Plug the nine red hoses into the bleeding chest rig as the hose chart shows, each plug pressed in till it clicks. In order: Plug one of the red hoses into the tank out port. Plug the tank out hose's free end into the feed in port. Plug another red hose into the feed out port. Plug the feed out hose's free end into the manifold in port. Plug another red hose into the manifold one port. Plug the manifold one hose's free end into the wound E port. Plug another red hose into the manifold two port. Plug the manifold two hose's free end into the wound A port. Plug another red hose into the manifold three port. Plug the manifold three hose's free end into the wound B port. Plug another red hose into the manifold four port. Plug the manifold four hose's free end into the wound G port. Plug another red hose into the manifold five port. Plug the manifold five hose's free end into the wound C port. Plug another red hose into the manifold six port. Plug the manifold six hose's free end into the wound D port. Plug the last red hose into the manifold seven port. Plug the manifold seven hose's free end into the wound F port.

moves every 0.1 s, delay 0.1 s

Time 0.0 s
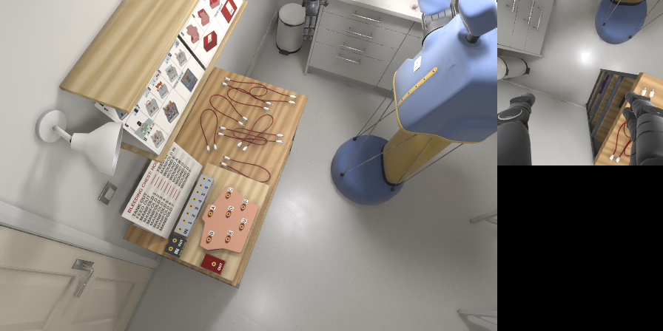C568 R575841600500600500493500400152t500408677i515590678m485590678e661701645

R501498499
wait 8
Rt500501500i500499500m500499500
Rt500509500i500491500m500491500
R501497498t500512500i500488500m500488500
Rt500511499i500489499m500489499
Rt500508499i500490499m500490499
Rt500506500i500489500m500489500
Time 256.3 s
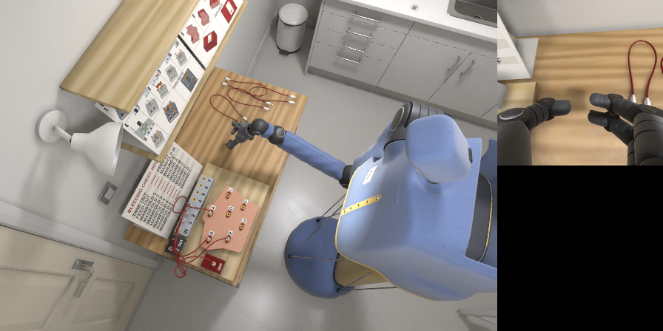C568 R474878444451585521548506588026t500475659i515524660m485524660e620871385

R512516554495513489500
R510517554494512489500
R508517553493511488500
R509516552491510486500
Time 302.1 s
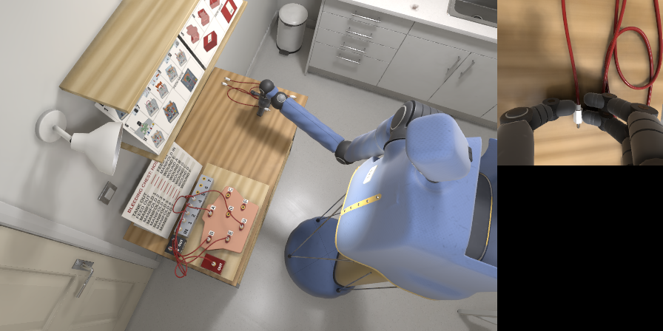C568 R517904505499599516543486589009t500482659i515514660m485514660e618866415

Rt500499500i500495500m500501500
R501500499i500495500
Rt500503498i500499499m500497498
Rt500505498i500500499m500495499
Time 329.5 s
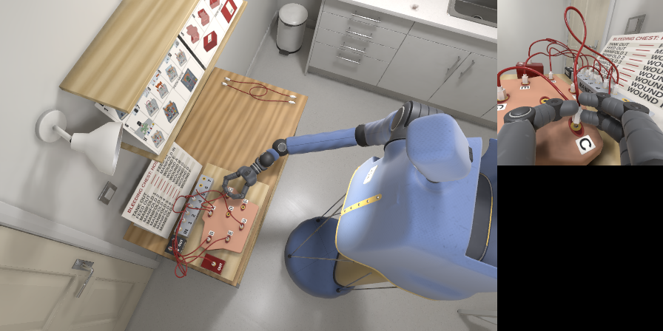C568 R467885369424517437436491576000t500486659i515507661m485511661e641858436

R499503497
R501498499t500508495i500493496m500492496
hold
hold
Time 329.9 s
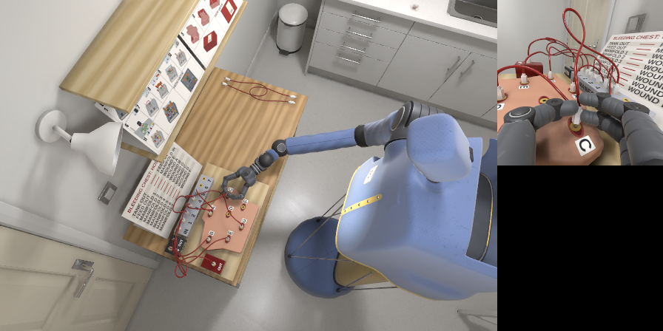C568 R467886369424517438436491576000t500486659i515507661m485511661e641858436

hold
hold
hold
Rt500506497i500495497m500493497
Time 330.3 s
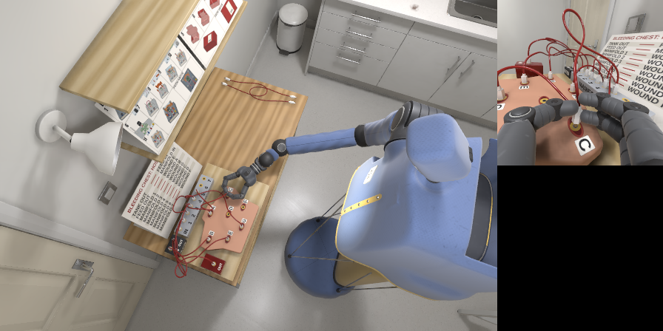C568 R467886369424517437436491576000t500486659i515506661m485511661e641858436

hold
R501501498499500502500
R502503499496500505500
R502506499495500506500t500507496
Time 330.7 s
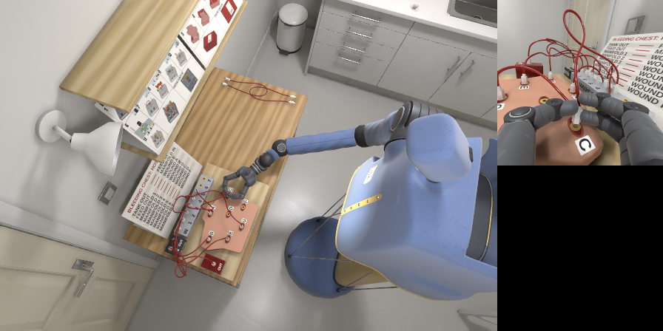C568 R467886369424516437436491576000t500486659i515507661m485511661e641859435

R502507499t500508495i500493496m500492496
R501507499499501502500t500509494i500493495m500491495
R501507499499501501500t500511494i500492494m500490495
R501508499499500501500t500512493i500491494m500489494
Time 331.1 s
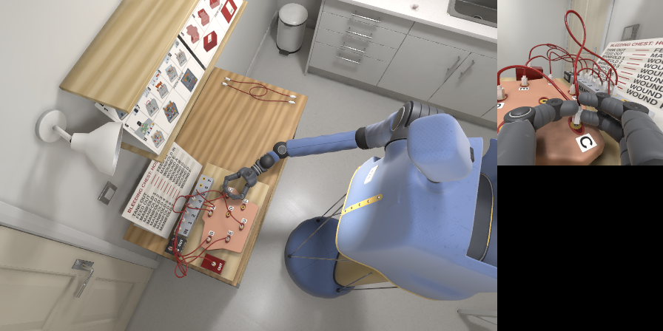C568 R468887369423508437436491577000t500486659i515506661m485511661e642860433

R501509499499500501500t500513492i500490493m500488494
R501508499499500501500
R501509499498500501500
R501509499498500502500
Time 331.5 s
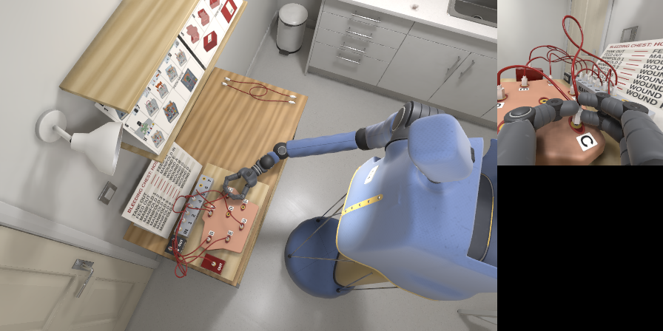C568 R468887369423506437437491577000t500487659i515506661m485511661e642860432

R501509500498500503500
hold
R501505499499500502500
R501505499499500501500
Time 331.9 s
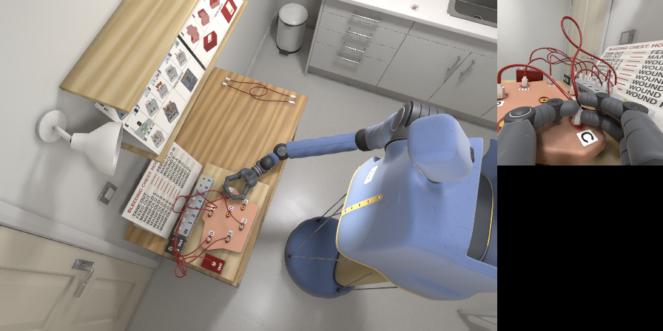C568 R468888369423502437437491577000t500487659i515506661m485511661e642860431

hold
R500505498
hold
hold
hold
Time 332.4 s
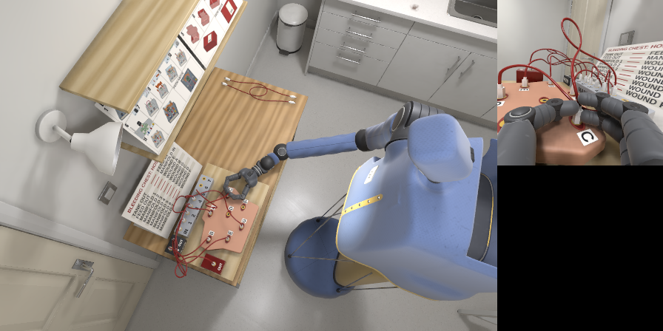C568 R468888369423500437437491577000t500487659i515506660m485511661e642861430

hold
hold
R501498499t500510494i500493495m500490495
R502498498t500502497i500503497m500499497
R502498498t500492501i500514499m500509499
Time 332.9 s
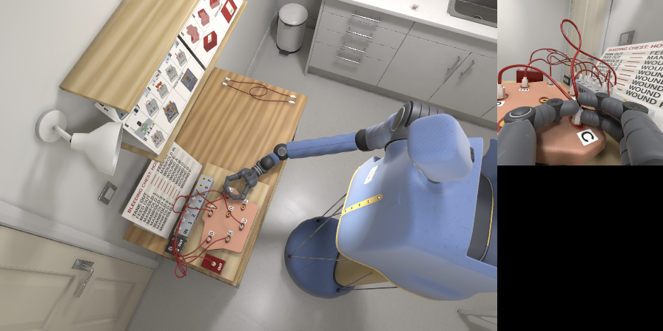C568 R468888369422501437437491577000t500487659i515506660m485511661e642861431

R502498498500501501500t500489500i500516500m500512500
Rt500488501i500514501m500511501
R502499499t500494500i500507501
R503499502m500502500
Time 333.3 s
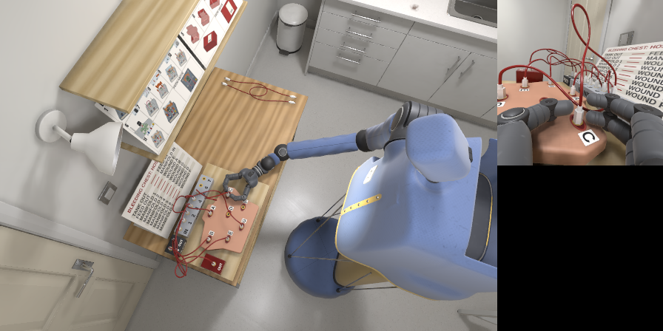C568 R469888369422500437438491578022t500477659i515521660m485522660e643861430

R507499505
R516497511t500501500
R526495519
R536492527
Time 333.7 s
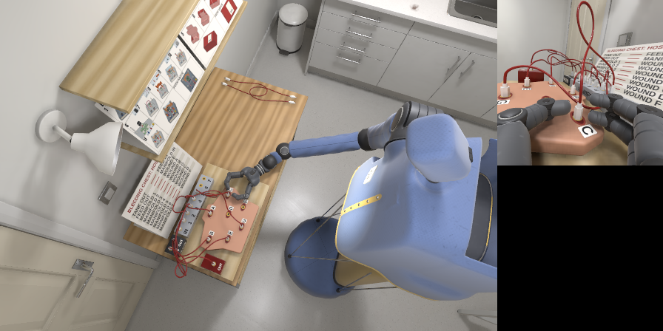C568 R471888371422500438438491578027t500474659i515523660m485524660e647860432

R543491532
R544485534
R542479534501499501500
R535480536505496504500
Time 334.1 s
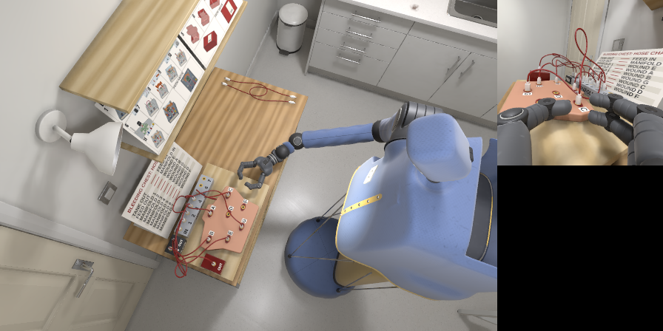C568 R487884384422501438438491578026t500475659i515523660m485524660e664852441

R526484539510493508500
R517489539514489512500e493464555
R511494534516485514500e477463558
R506496530516483515500e467465554
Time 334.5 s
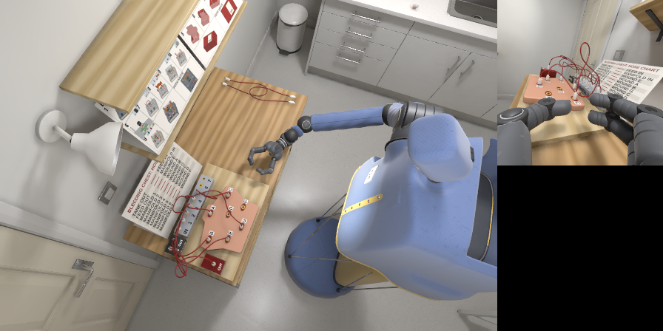C568 R502877402428503431433474569026t500475659i515523660m485524660e671839459

R504496526516482515500e462468547
R503496524516483516500e460468543
R503497521515484516500e460469538
R502498519514484515500e459474530
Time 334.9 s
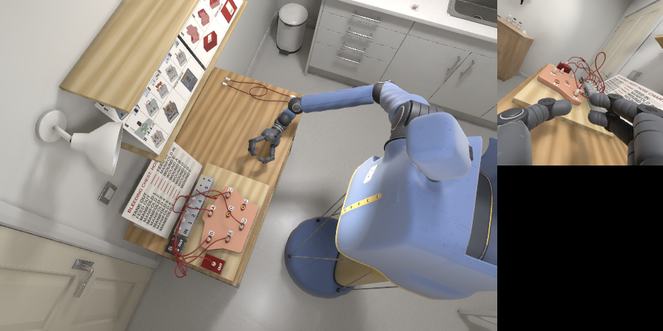C568 R505876413443506418428448546026t500475659i515523660m485524660e657825479

R502499518513484515500e459476525
R501499518513485515500
R501499518513485515500
R501500516512485515500
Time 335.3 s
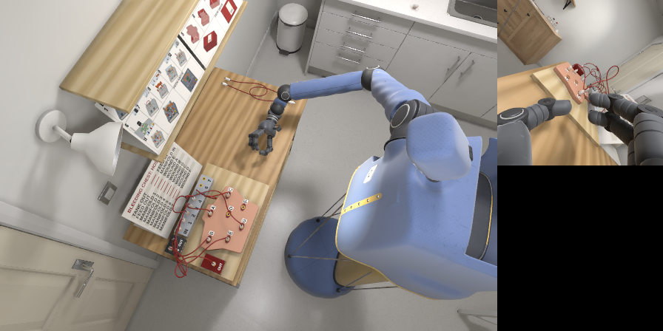C568 R506876423463513408438423514026t500475659i515523660m485524660e642814490

R501501516511486515500
R501501516511485515500
R502501517512484516500
R502502518512484517500
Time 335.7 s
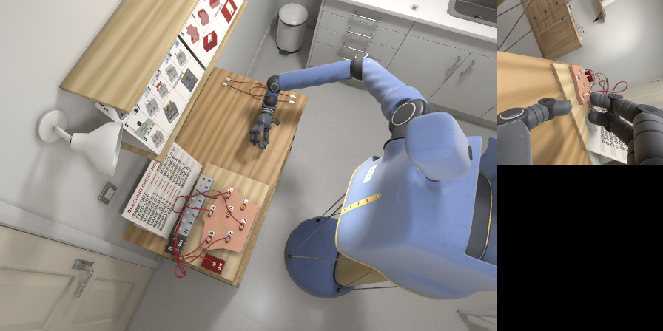C568 R508877430478521405457410490026t500475659i515523660m485524660e626803498

R502503518512483517500
R503503518512483518500
R503503518512482518500
R504503518512482518500
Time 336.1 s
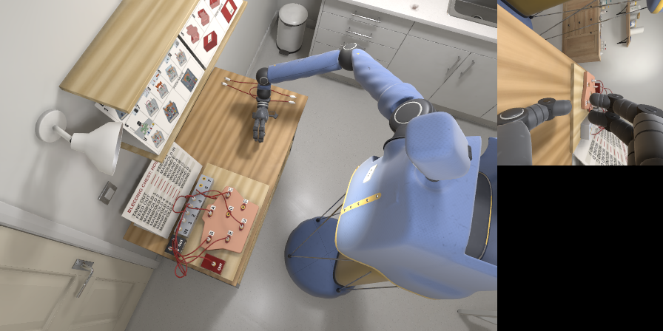C568 R509880439493534406488406467026t500475659i515523660m485524660e612792502

R504503517512481518500
R506504517512481518500
R506504516512481517500
R507504517512481516500e480474505
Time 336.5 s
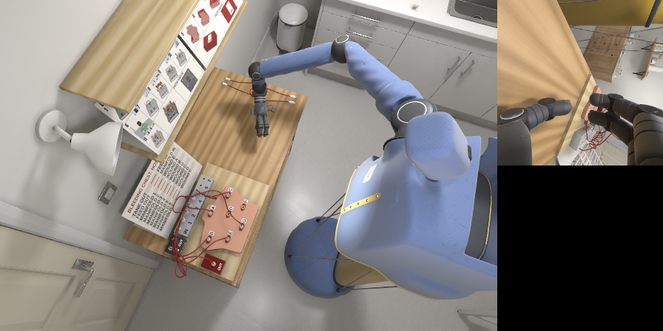C568 R511882446504547412519413455026t500475659i515523660m485524660e602783504

R508504516511481516500e480466507
R508504517511480516500e481462507
R509503517511479516500e486469505
R511502517511479515500e493479504
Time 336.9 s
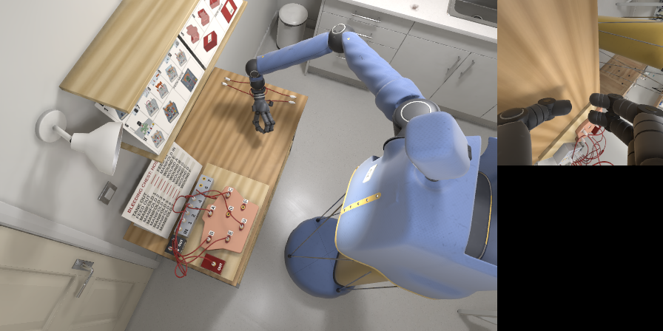C568 R515885455514562423553430453026t500475659i515523660m485524660e596769507

R512503517510479514500e498483503
R513503517510479514500
R513502517510478513500
R513501517509477512500
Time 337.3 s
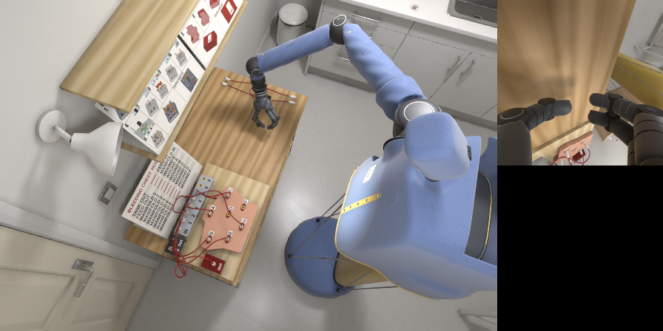C568 R520888465520578441583455468026t500475659i515523660m485524660e596760510

R513501517509477512500
R514501517509477511500
R515501517509476510500
R515500517509476510500
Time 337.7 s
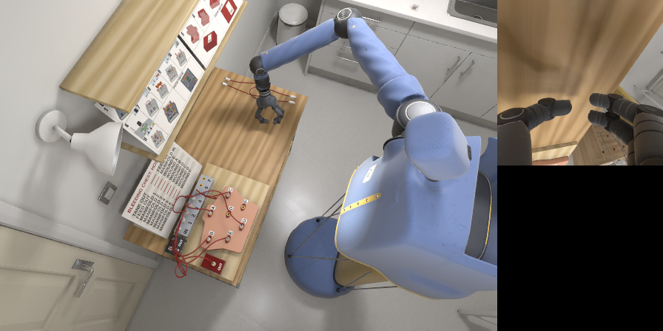C568 R525889472522588457596472491026t500475659i515523660m485524660e600754512

R516499517509476510500
R516499518508476509500
R516499518508475508500e512489504
R517499519509475507500e517492504
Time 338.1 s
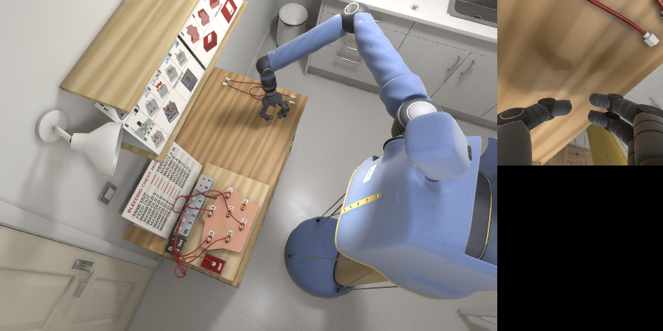C568 R532890482519596479595487529026t500475659i515523660m485524660e606749514

R517498519509475507500e523496504
R520499521508475506500
R521499523508476506500
R521499525508476506500
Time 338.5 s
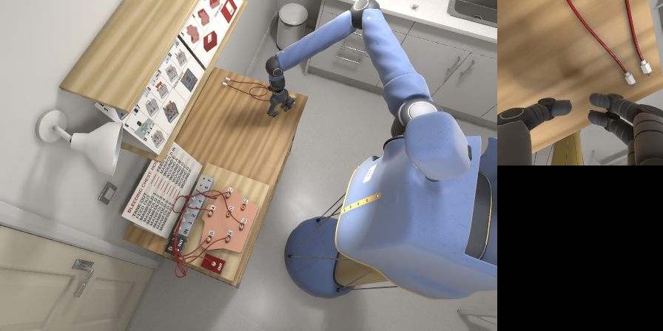C568 R540891492514599497578491562026t500475659i515523660m485524660e616746516

R523500530508476505500
R523502534508477504500
R521507534506483502500
R516511528503491500500
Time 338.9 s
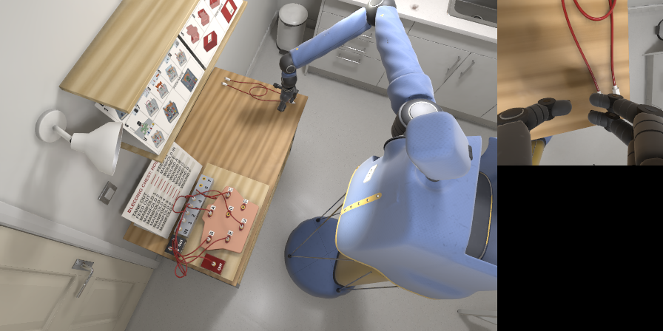C568 R548891504506599511555488583026t500475659i515523660m485524660e631744517

R509511518501496500500
R504508507
R501504500
hold
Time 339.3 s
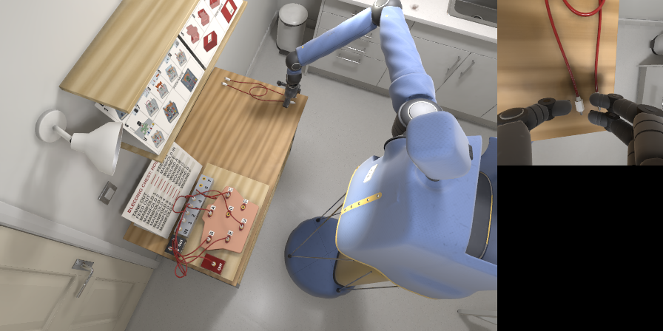C568 R554897515504599515544485589026t500475659i515523660m485524660e635745517

R501498498
hold
hold
R500500500501499500500
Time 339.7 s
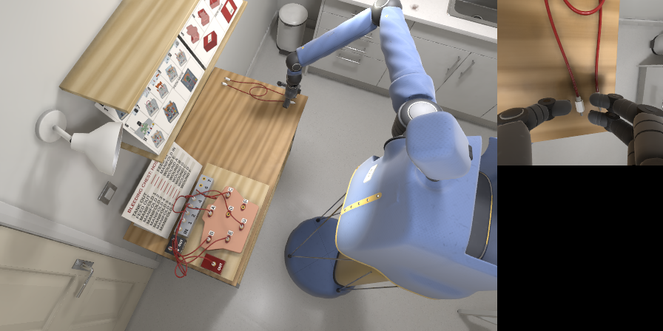C568 R554897515503599515544485589026t500475659i515523660m485524660e635745517

R500502500501498500500
R501503500500497500500
R501502501500497501500e498499500
R500503500
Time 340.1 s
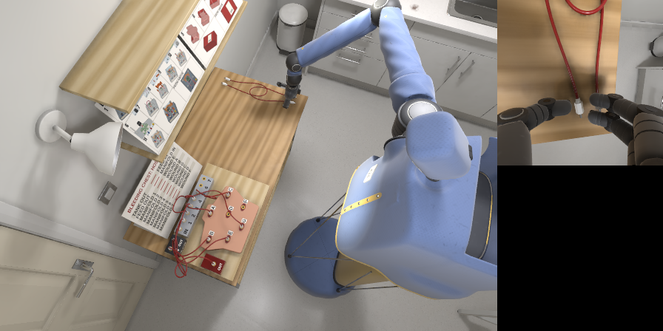C568 R554898516503599516542484589026t500475659i515523660m485524660e635745517

R500503499
R501504498
R500504499
R500504499
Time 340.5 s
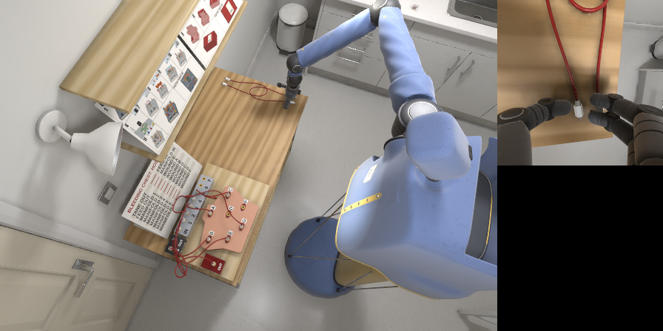C568 R554901516502599516540485590026t500475659i515523660m485524660e634745517

R500503499
R501503499
R501504499
R501504498
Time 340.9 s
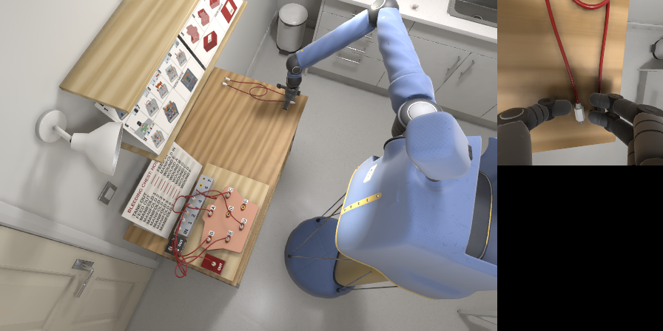C568 R553903516502599516540485590026t500475659i515523660m485524660e633746517

R501504498
R501498499
Rt500498501
hold
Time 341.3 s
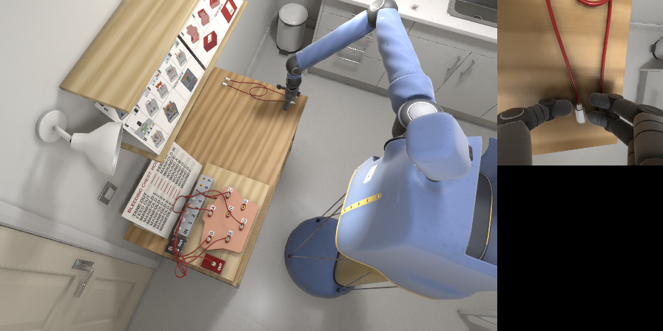C568 R553904516502599516540485590025t500476658i515523660m485523660e632747517

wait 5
Rt500500501
hold
Rt500501500
hold
Rt500504500i500496500m500496500
Rt500505500i500495500m500495500
